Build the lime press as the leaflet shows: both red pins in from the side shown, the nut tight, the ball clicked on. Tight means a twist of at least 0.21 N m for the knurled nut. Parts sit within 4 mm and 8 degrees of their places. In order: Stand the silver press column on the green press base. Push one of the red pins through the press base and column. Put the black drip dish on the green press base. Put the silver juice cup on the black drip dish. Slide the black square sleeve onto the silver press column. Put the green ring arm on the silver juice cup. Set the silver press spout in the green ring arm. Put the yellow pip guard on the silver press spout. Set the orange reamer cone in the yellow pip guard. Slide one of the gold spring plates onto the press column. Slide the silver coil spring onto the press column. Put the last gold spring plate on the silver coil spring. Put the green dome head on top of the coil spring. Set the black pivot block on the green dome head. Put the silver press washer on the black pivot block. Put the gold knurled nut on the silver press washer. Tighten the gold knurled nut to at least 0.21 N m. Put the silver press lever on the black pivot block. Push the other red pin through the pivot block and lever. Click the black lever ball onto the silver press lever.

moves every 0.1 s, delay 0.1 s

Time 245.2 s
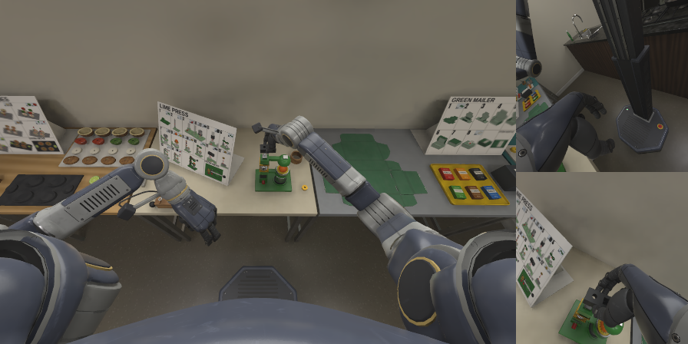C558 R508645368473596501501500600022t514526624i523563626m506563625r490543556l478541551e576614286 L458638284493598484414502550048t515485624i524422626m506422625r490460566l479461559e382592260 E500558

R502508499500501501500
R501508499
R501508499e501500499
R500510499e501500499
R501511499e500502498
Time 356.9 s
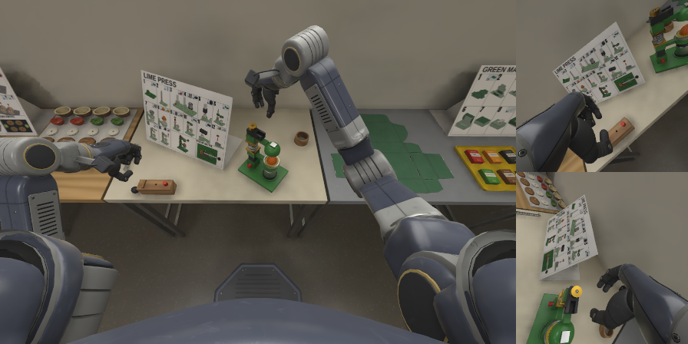C558 R503599369500600500450500586040t515519624i524574625m506574625r490540566l478539560e563596307 L409617324500600500483500402012t517472606i517434608m506457574r490459566l478461560e398614240 E500558

Lt500527518i502471516m498472544
Lt500531513i505468509m500448543
Lt500527503i506478501m501448526
Lt498514498m502464507
Lt498507498m501483500
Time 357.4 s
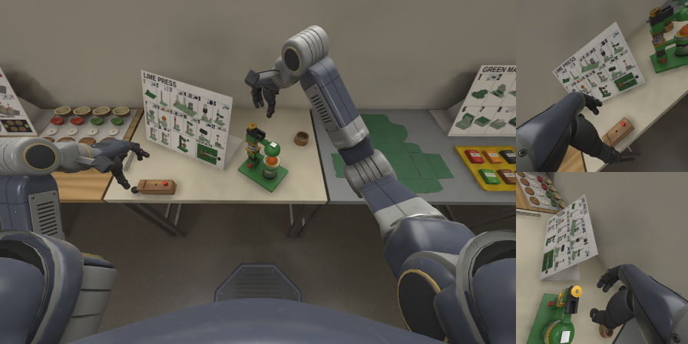C558 R503599369500600500450500586040t515519624i524574625m506574625r490540566l478539560e563596307 L409617324500600500483500402092t518508624i522396625m506405626r490459566l478461560e398614240 E500558

Lt498503499i501498499
Li501497499m500497500
hold
hold
hold
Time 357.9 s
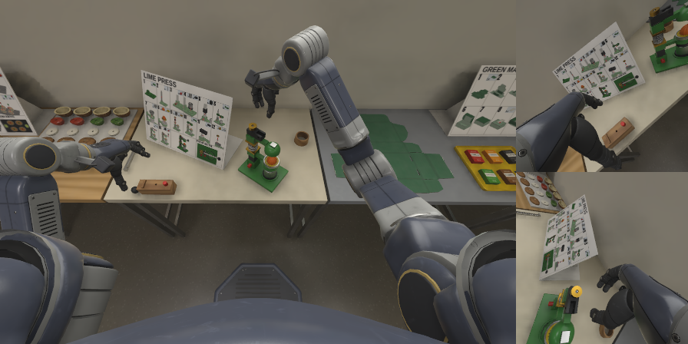C558 R503599369500600500450500586040t515519624i524574625m506574625r490540566l478539560e563596307 L409617324500600500483500402096t515512623i524395625m506394625r490459566l478461560e398614240 E500558

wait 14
L511493505500495498500t500488502i500507501m500507500
L521487512500490496500t500483502i500513501m500512500
L529484517500487495500t500484501m500512500
L533484519500485494500t500489500m500512500
L535486518500483494500t500496500i500507499m500512500
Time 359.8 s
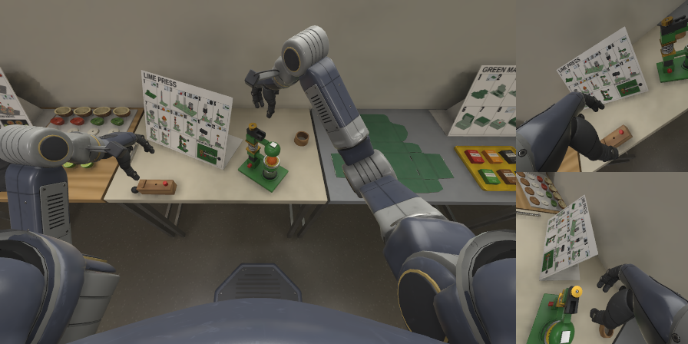C558 R503599369500600500450500586040t515519624i524574625m506574625r490540566l478539560e563596307 L417612329506600500495500400076t515497625i523408627m506404625r490459566l478461560e396613247 E500558

L534490517501482494500t500497500i500499500m500502500
L533495515501482494500t500492500i500501500m500500499r500500499l500500499e505496531
L532499514501482494500t500498500i500503500m500504500r500501500l501500500e508497528
L531503513502482494500t500498500i500507500m500505500e513501525
L531507512503483494500i500503500m500505501r500500501e517505522
